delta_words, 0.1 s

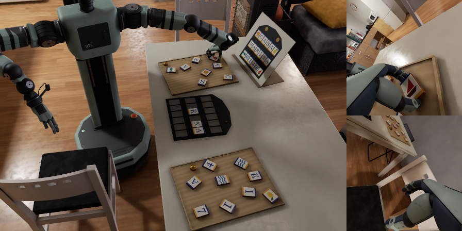R -536 1038 912, 0 100 0, 68 0 -73, 66, tips 13 0 105, 20 79 105, 5 79 105, -8 34 56. L 255 1146 1563, 0 100 0, 83 0 -56, 52, tips 13 -8 105, 20 -72 106, 5 -72 105, -8 -34 53. Base. Camera 1170, 0 73 69, 100 0 0

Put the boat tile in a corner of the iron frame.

R right 0 tipaway 0 open 1t500500500i500501500m500500500r500500500 L left 1 up 13 near 2 cw 1 close 15t501486499i500507500m500508499r500500498 B500500500
